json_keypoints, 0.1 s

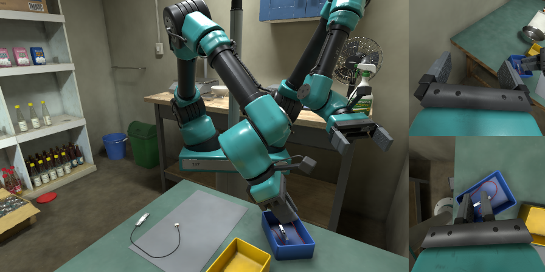R 617 109 63, 14 57 -81, 97 -24 0, 18. L 491 311 180, 94 13 -31, 12 -99 -7, 94. Camera 1069 -25 416, -93 -10 -35, -10 99 -2
{"right": {"points": [600.4, 41.3, 160.9, 598.2, 113.7, 63.3, 635.2, 104.7, 63.3]}, "left": {"points": [377.7, 294.7, 216.6, 497.6, 254.2, 176.0, 484.1, 367.2, 183.5]}}

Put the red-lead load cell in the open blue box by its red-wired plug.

{"right": {"points": [596.8, 30.7, 203.7, 594.6, 103.1, 106.2, 631.6, 94.0, 106.1]}}
